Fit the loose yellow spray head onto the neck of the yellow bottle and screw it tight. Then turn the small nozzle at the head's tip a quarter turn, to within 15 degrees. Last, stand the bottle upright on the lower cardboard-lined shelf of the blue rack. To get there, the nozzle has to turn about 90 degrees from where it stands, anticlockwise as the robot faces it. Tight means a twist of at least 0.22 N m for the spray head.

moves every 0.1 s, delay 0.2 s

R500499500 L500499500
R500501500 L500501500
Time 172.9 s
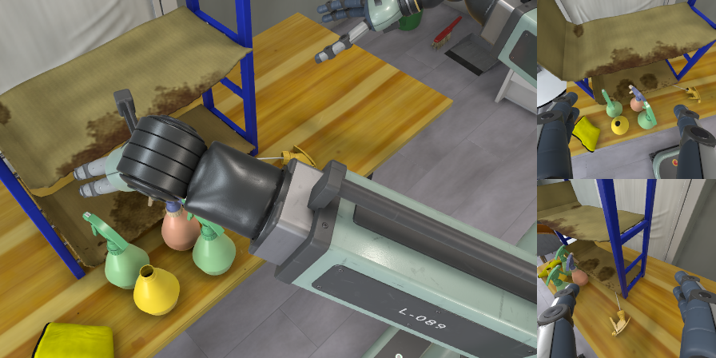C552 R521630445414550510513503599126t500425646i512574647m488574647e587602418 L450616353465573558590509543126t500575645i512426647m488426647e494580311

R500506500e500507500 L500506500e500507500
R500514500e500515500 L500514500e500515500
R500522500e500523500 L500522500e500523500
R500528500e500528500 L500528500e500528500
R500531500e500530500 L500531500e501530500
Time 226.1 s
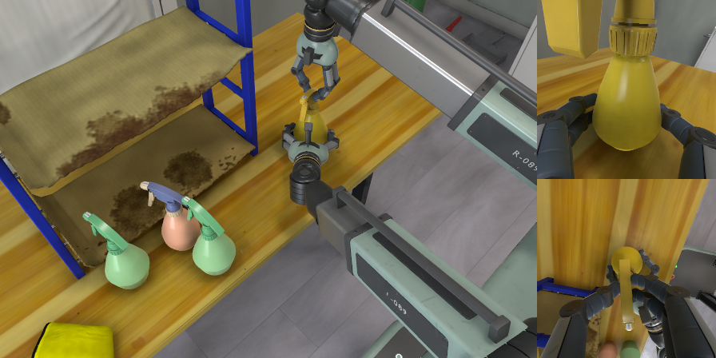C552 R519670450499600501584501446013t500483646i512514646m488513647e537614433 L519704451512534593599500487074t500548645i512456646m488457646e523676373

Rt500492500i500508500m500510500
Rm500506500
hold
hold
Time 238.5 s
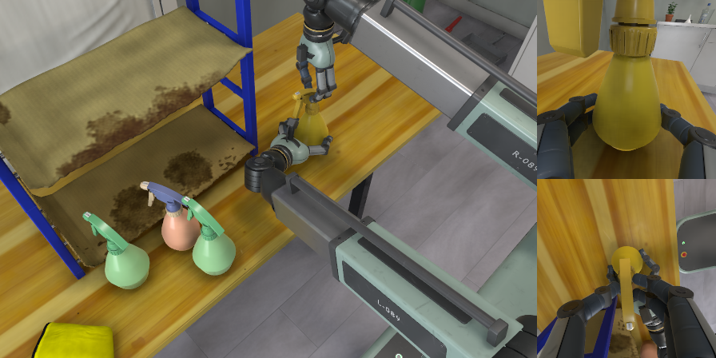C552 R518670450499600501553501415013t500484645i512515646m488514647e537615433 L519705451550534580585500447074t500548645i512456646m488457646e502677383

R500499500500546501500t500499500i500496500
R500499499499557501500i500496500
R500499499499563501500i500495500
R500499500499565501500i500498500
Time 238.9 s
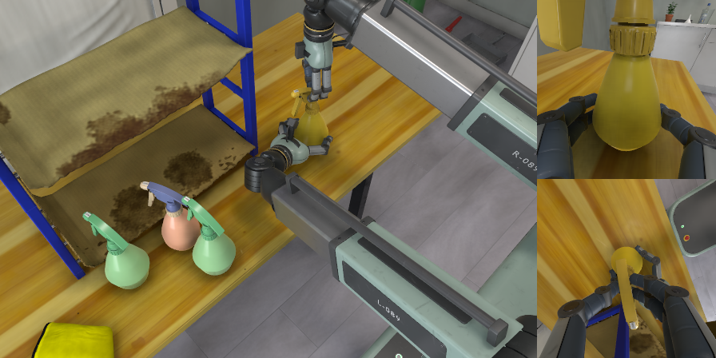C552 R519670450499600501510501401013t500482646i512511646m488514647e537615433 L519705451550534579584500447074t500548645i512456646m488457646e502677383

R500500500500566500500t500510496i500495497m500491496
R500500500500566500500t500520491i500489494m500484493
R500500499500566501500t500526486i500483491m500479490
R500499500500566501500t500525487m500480491
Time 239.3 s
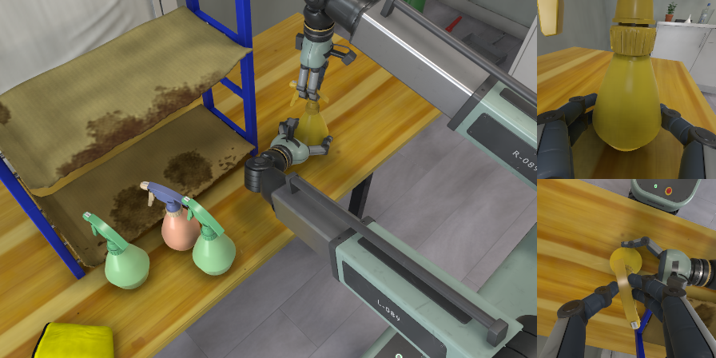C552 R519670450500600501438501422010t500484645i512510646m488513646e537615433 L519705451551534579584500446074t500548645i512456646m488457646e502677383

R500499500499567501500t500523488i500482491
R501499500499567501500
R501499500499567501500
R501499499500566501500
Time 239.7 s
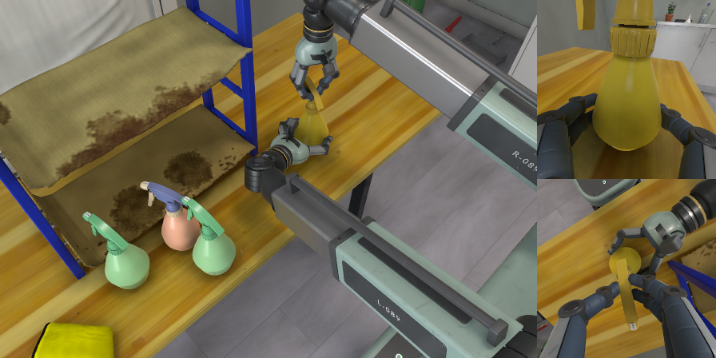C552 R518670450499600501402500479009t500485644i512510646m488512646e537615433 L519704451550534580584500446074t500548645i512456646m488457646e502677383

R500499499500566500500
R500499499500566500500
R500499500499566501500
R500499500499566501500
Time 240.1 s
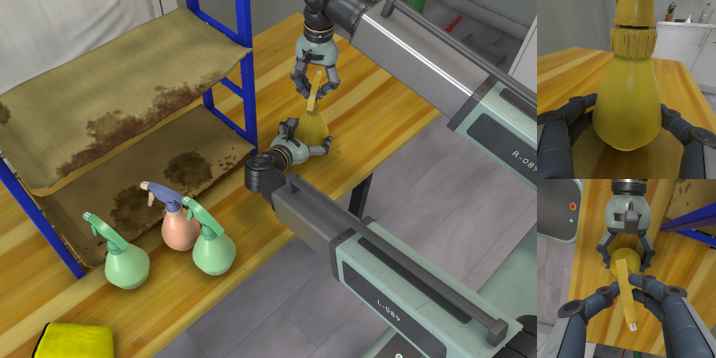C552 R519671450500600501416499554009t500485644i512510646m488512646e537615433 L519704451550534580584500446074t500548645i512456646m488457646e502677382

R501499500499566501500
R500499499500565501500
R500499499500559501500
R500498499500549501500
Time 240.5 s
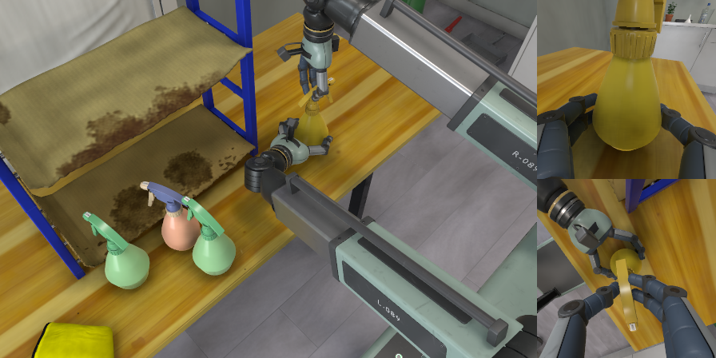C552 R519671450500600501488499599009t500485644i512510646m488512646e537615433 L519704451550534580584500446074t500548645i512456646m488457646e502677382

R500498500499532500500
hold
R500499500500506500500
hold
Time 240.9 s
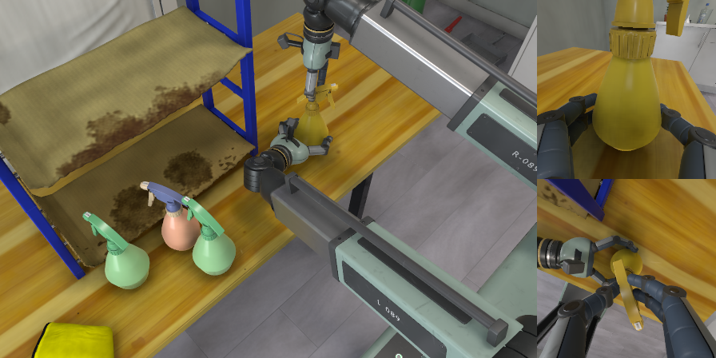C552 R519671450500600501530499595009t500485645i512509646m488514647e537615433 L519704451551534579584500446074t500548645i512456646m488457646e502677383

hold
hold
hold
hold
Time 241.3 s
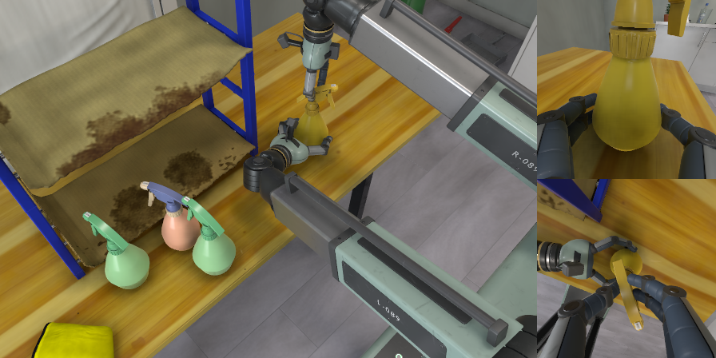C552 R518671450500600502532499595009t500485645i512509646m488514647e537615433 L519704451551534579584500446074t500547645i512456646m488457646e502677383

R500499499499508501500
R500499499499515501500
R501499499499521501500t500523489m500478490
R501498500500522500500
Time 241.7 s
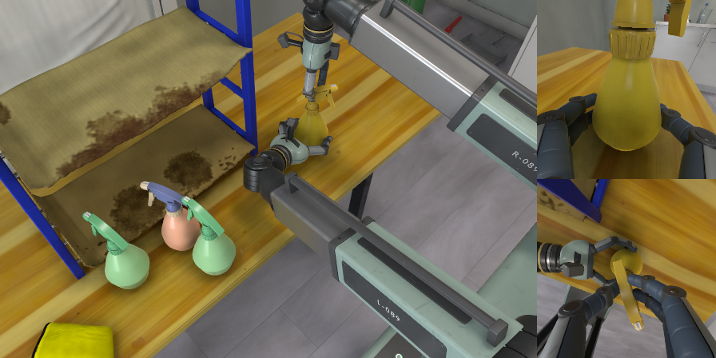C552 R518671450499600501538499593009t500485645i512509646m488514647e537615433 L519705451551534579584500446074t500547645i512456646m488457646e502677383

R501498500500516500500
R500499500i500485493m500476490
R500499499
hold
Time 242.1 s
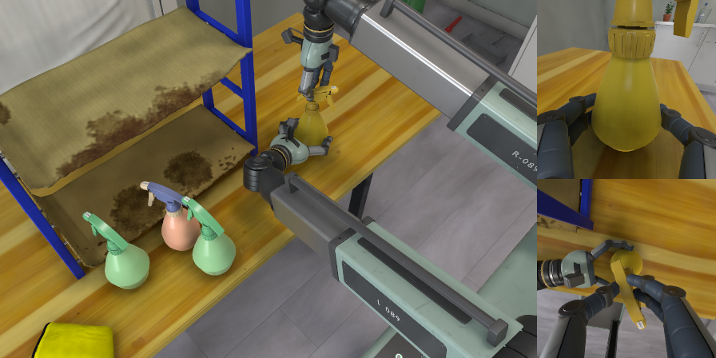C552 R519671450500600501554499584010t500485645i512508645m488514647e537615433 L519705451552534579584500445074t500548645i512456646m488457647e502677383

hold
hold
hold
hold
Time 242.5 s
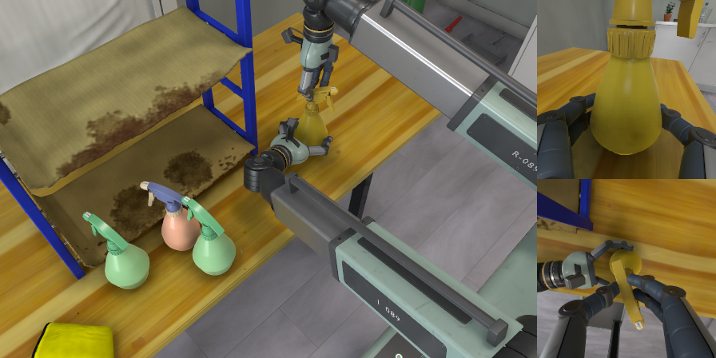C552 R519671450500600501554499584010t500485645i512508646m488514647e537615433 L519705451551534579584500445074t500548645i512456646m488457647e502677383

hold
hold
hold
hold
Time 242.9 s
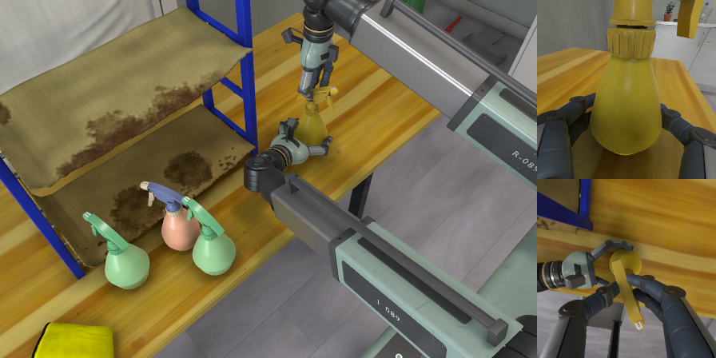C552 R519671450500600501554499584010t500485645i512508646m488514647e537615433 L519705451551534579584500446074t500548645i512456646m488457647e502677383

hold
hold
hold
hold
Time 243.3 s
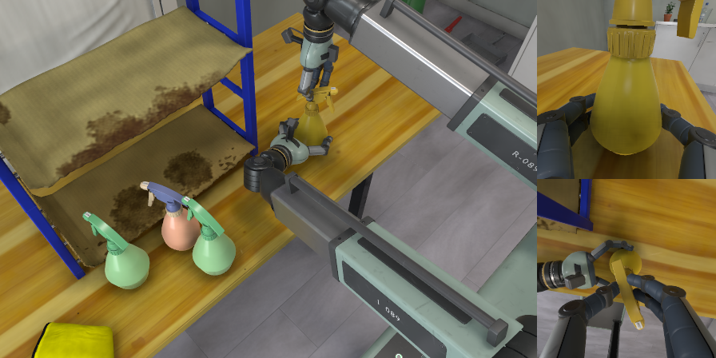C552 R519671450500600501554499584010t500485645i512508646m488514647e537615433 L519705451551534579584500446074t500548645i512456646m488457647e502677383

hold
hold
hold
hold
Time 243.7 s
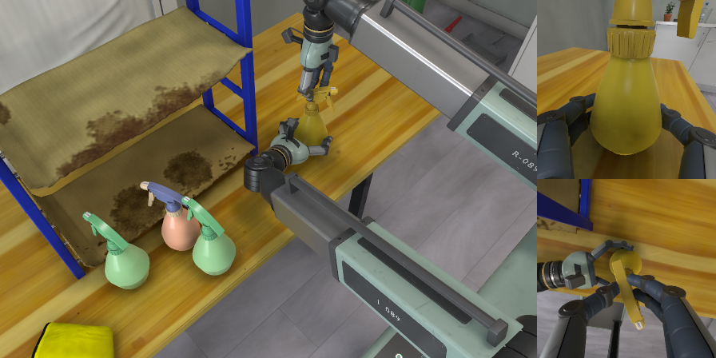C552 R519671450500600501554499584010t500485645i512508646m488514647e537615433 L519705451551534579584500446074t500548645i512456646m488457647e502677383

hold
hold
hold
hold
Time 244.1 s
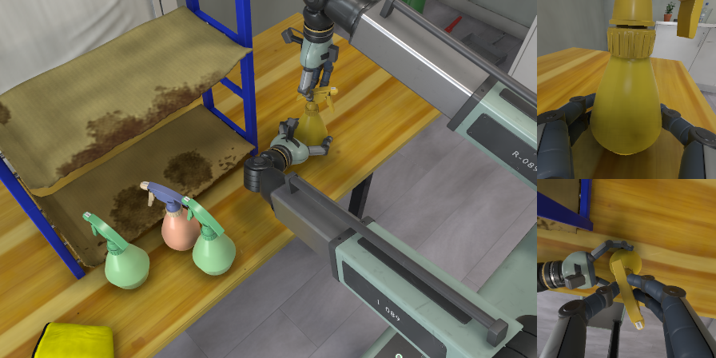C552 R519671450500600501554499584010t500485645i512508646m488514647e537615433 L519705451551534579584500446074t500548645i512456646m488457647e502677383

hold
hold
hold
hold
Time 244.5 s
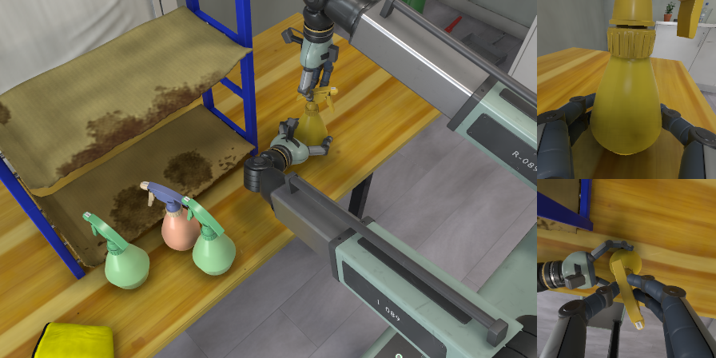C552 R519671450500600501554499584010t500485645i512508646m488514647e537615433 L519705451551534579584500446074t500548645i512456646m488457647e502677383

hold
hold
hold
hold
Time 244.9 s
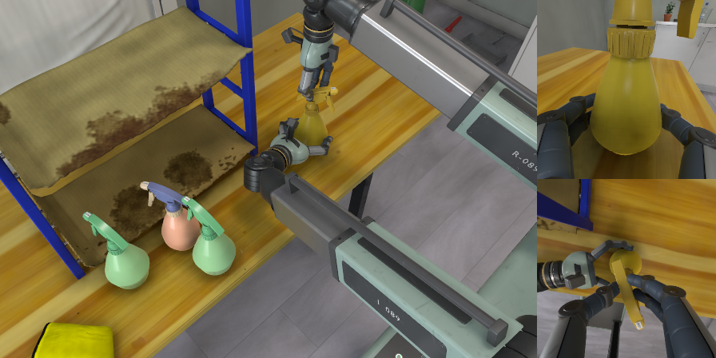C552 R519671450500600501554499584010t500485645i512508646m488514647e537615433 L519705451551534579584500446074t500548645i512456646m488457647e502677383

hold
hold
hold
hold
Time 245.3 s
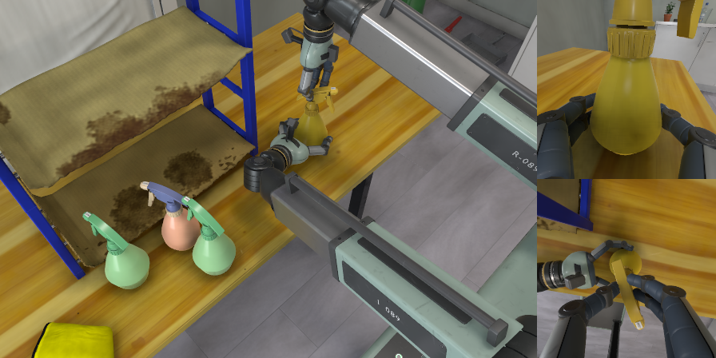C552 R519671450500600501554499584010t500485645i512508646m488514647e537615433 L519705451551534579584500446074t500548645i512456646m488457647e502677383

hold
hold
hold
hold
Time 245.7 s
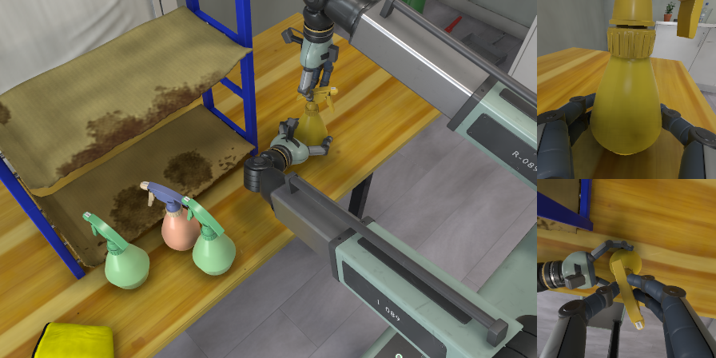C552 R519671450500600501554499584010t500485645i512508646m488514647e537615433 L519705451551534579584500446074t500548645i512456646m488457647e502677383

hold
hold
hold
hold
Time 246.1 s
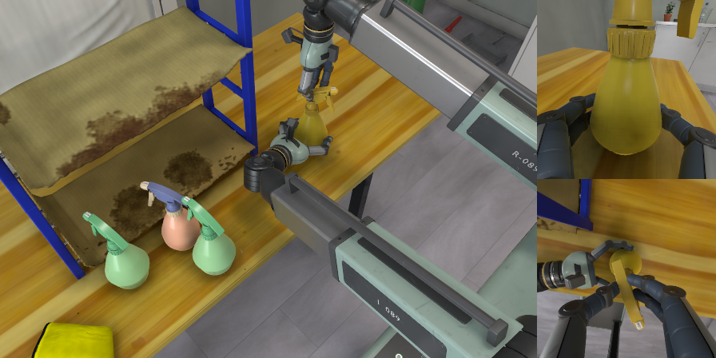C552 R519671450500600501554499584010t500485645i512508646m488514647e537615433 L519705451551534579584500446074t500548645i512456646m488457647e502677383

hold
hold
hold
hold
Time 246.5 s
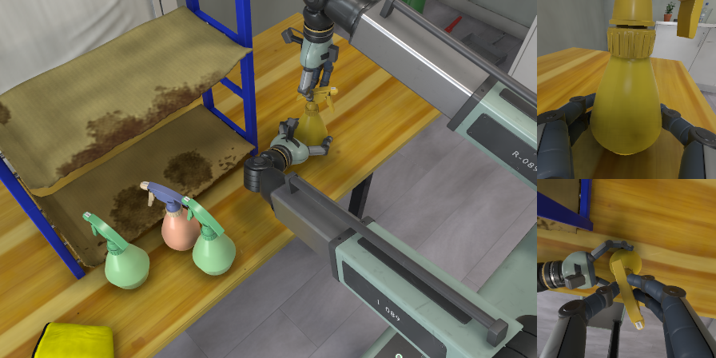C552 R519671450500600501554499584010t500485645i512508646m488514647e537615433 L519705451551534579584500446074t500548645i512456646m488457647e502677383

hold
hold
hold
hold
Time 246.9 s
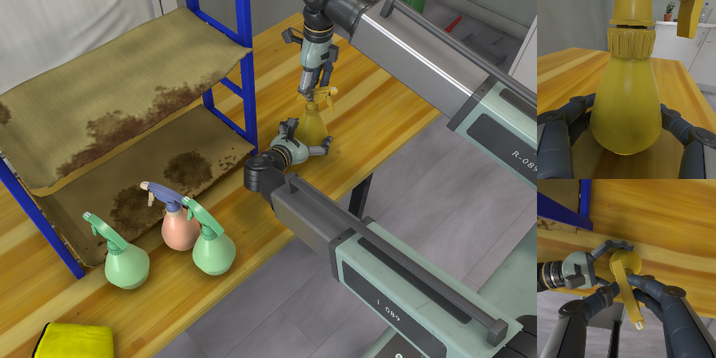C552 R519671450500600501554499584010t500485645i512508646m488514647e537615433 L519705451551534579584500446074t500548645i512456646m488457647e502677383

hold
hold
Rm500476489
hold
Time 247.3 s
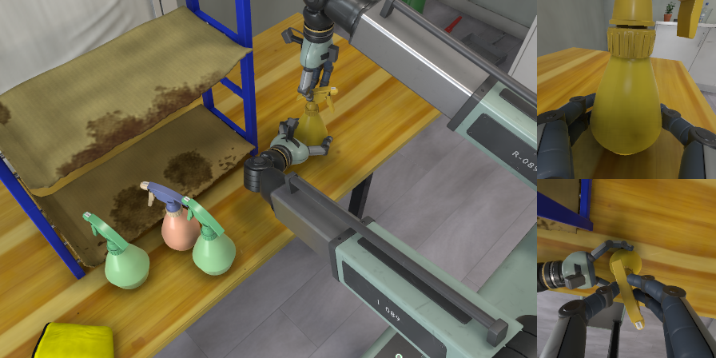C552 R519671450500600501554499584010t500485645i512508646m488514647e537615433 L519705451551534579584500446074t500548645i512456646m488457647e502677383

hold
hold
hold
hold
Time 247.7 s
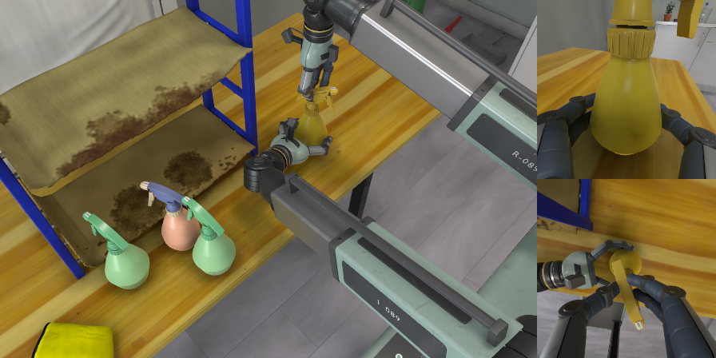C552 R519671450500600501554499584010t500485645i512508646m488514647e537615433 L519705451551534579584500446074t500548645i512456646m488457647e502677383

hold
hold
hold
hold
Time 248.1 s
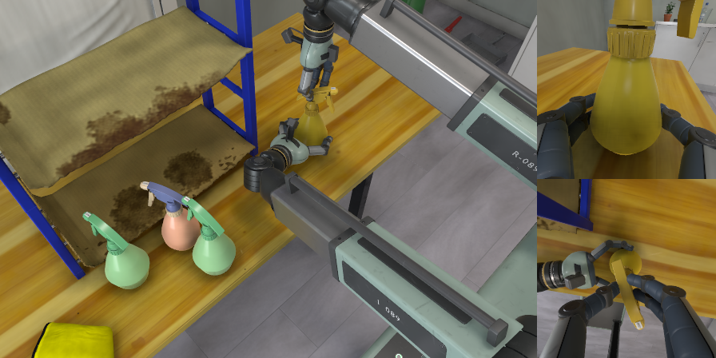C552 R519671450500600501554499584010t500485645i512508646m488514647e537615433 L519705451551534579584500446074t500548645i512456646m488457647e502677383

hold
hold
hold
hold
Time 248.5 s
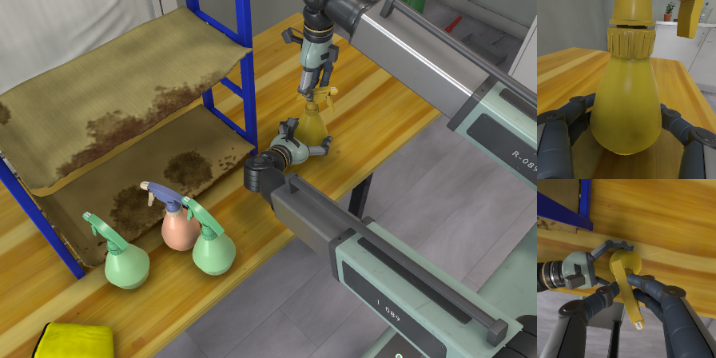C552 R519671450500600501554499584010t500485645i512508646m488514647e537615433 L519705451551534579584500446074t500548645i512456646m488457647e502677383

hold
hold
hold
hold
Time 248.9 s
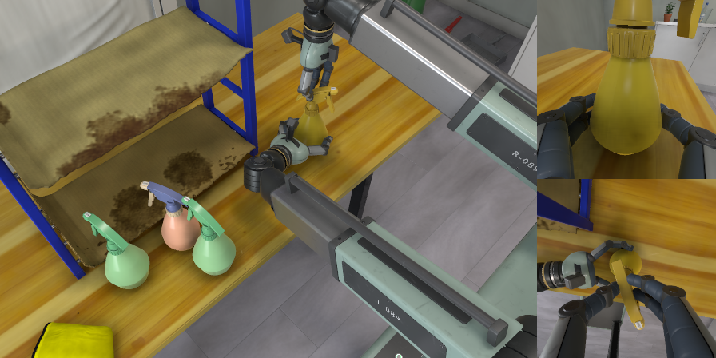C552 R519671450500600501554499584010t500485645i512508646m488514647e537615433 L519705451551534579584500446074t500548645i512456646m488457647e502677383

hold
hold
Rt500522489i500486493m500477489
Rt500511496i500493497m500488496
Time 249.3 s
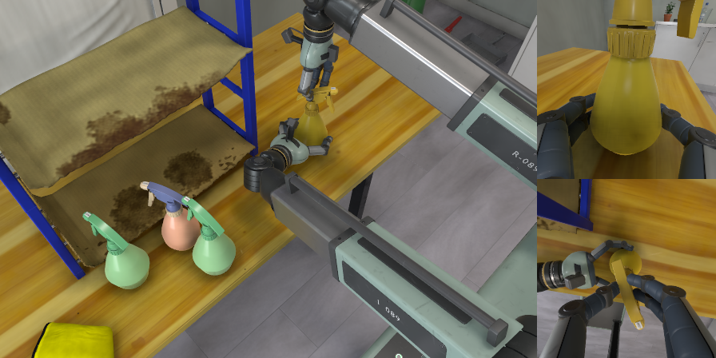C552 R519671450500600501554499584010t500485645i512508646m488514647e537615433 L519705451551534579584500446074t500548645i512456646m488457647e502677383

Rt500499500i500501500m500500501
Rt500498500i500502500m500502500
Rt500496500i500504500m500504500
Rt500493500i500513500m500508499
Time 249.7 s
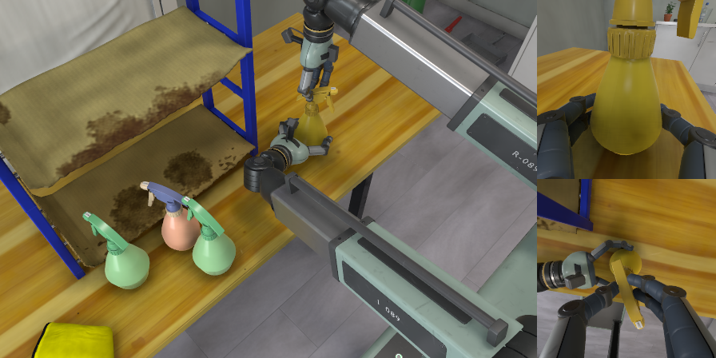C552 R519671450500600501555499584013t500482645i512510646m488516648e537615433 L519705451551534579584500446074t500548645i512456646m488457647e502677383

Rt500492500m500508499
Rt500495500m500505499
Rt500499500i500504501
R500496500t500502500m500499500
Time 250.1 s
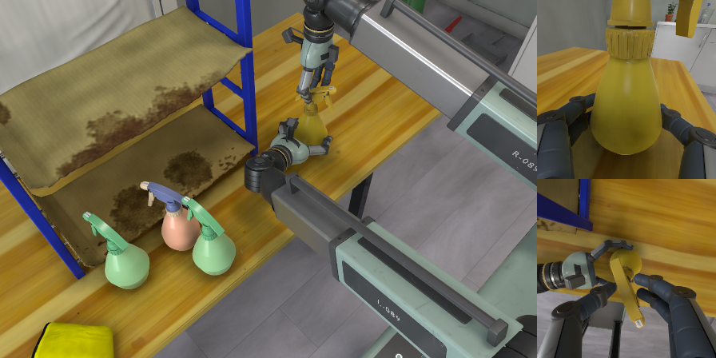C552 R519671450500600501555499583030t500475645i512521646m488523647e537615433 L519705451550534580585500447074t500548645i512456646m488457646e502677383

R500491500
R501482500500500501500t500501500
R502474501500500502500
R505472502500499506500 L500499499500499500500
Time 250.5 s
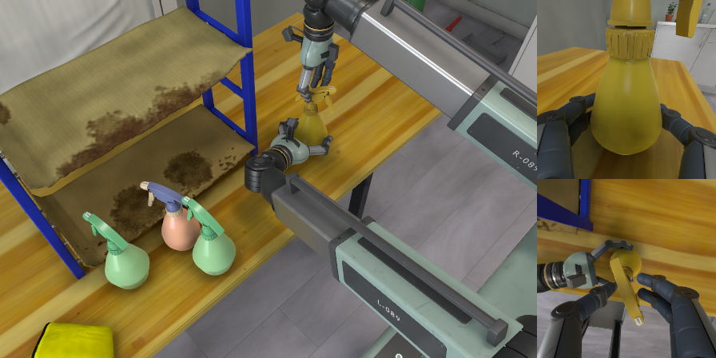C552 R519668450499600501555499583029t500476645i512522647m488523646e537613433 L519705451550534580585500447074t500548645i512456646m488457646e502677383

R508476504500498510500 L500499500500497500500
R512483506500498514500 L501499500500493500500
R515489506500498517500 L502498500500489500500
R517493505500497518500 L501498499499486500500
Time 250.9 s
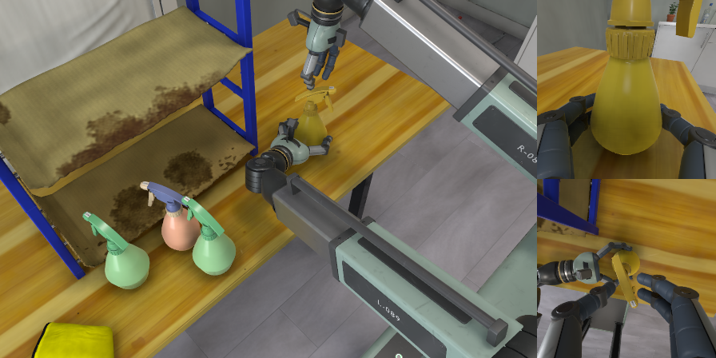C552 R520661451492600501554504584029t500476645i512522647m488522646e541607434 L519705451549534581586500448074t500548645i512456646m488457646e503677382

R519497504501497519500 L501499498499485500500
R519499503501497519500 L500499499500486501500
R519501502500497519500 L501499499500489501500
R518502500500497519500
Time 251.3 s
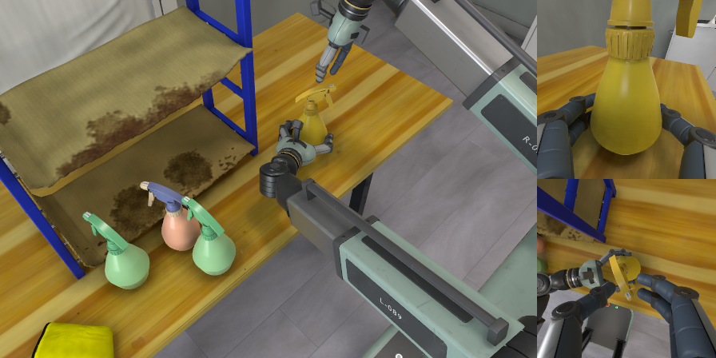C552 R525659453471596502550514586029t500476645i512522647m488522646e556607434 L519705451536534587593499462073t500547645i512456646m488457646e509676378

R517503499500497519500 L500499500500497500500
R516503498500497519500 L500499500
R515503498500497519500
R513503497501497519500
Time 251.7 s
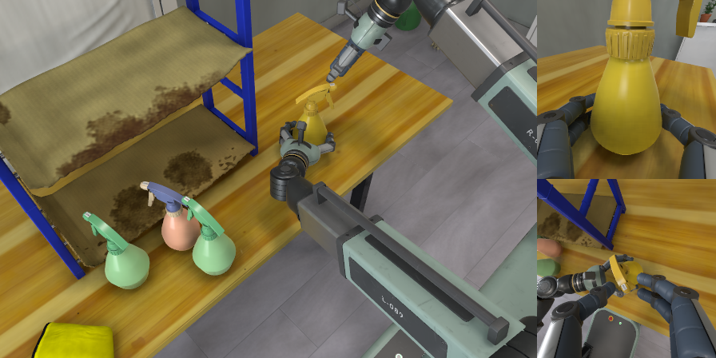C552 R531659453450587501542524588029t500476645i512522647m488522646e573613433 L519705451528534590595500470073t500548645i512456646m488457646e514676376

R512504497501498519500
R511503497501498519500
R510504497501498519500
R508503498501498520500
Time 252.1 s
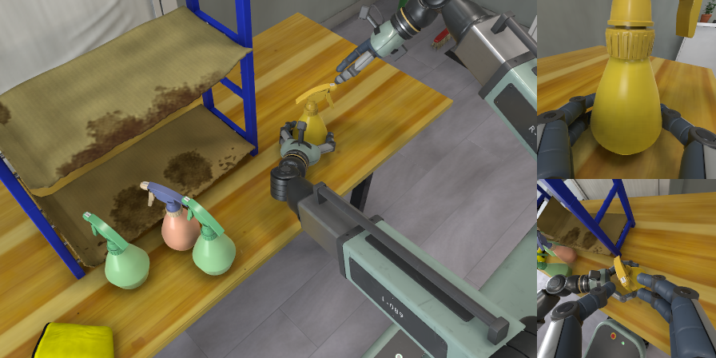C552 R535661452430571500532532589029t500476645i512522647m488522646e589623430 L519705451528534590595500470073t500547645i512456646m488457646e514676376

R507504498501498520500
R506504499501498521500
R504505499501498521500
R503506499501498522500
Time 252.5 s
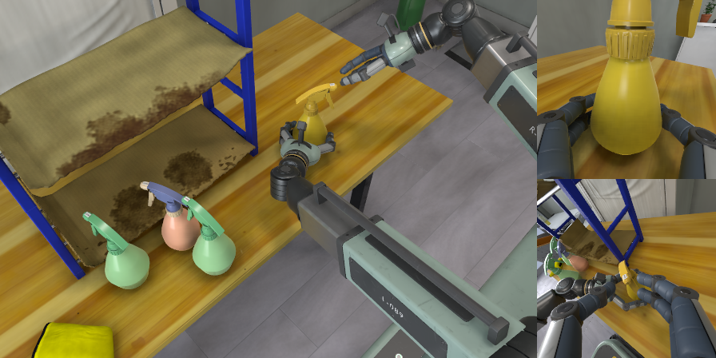C552 R538662451415552499521536591029t500476645i512522647m488522646e599633428 L519705451528534590595500470073t500548645i512456646m488457646e514676376

R502507500501498522500
R501508500501498522500
R500509500502498521500
R500508499502498518500
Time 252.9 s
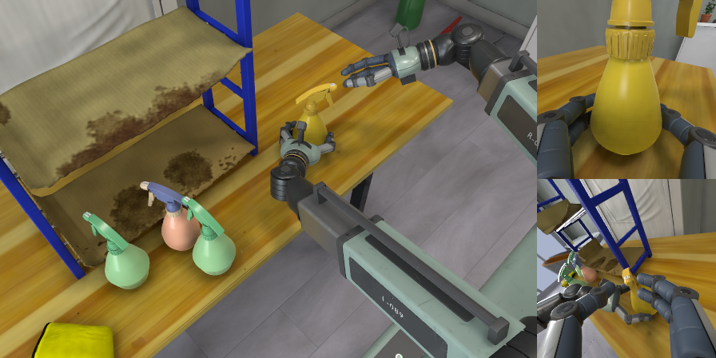C552 R538664451404529498509539592029t500476645i512522647m488522646e605646428 L519705451528534590595500470073t500548645i512456646m488457646e514676376

R500506499501499513500
R500503499500499508500
R500502500500500504500
hold
